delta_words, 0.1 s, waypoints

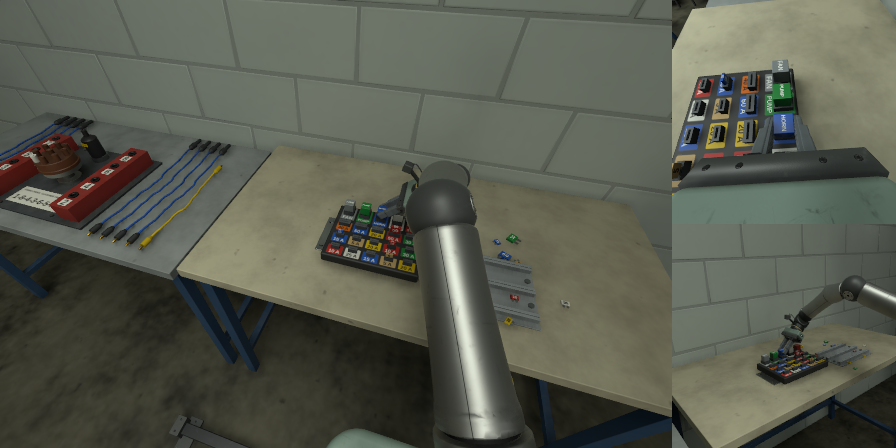R 142 623 669, -69 69 22, 29 -1 96, 27. Base. Camera 688, 0 71 70, 100 0 0

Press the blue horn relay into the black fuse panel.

R left 1 up 1 tipnear 1 tipright 1 close 27 B500499500
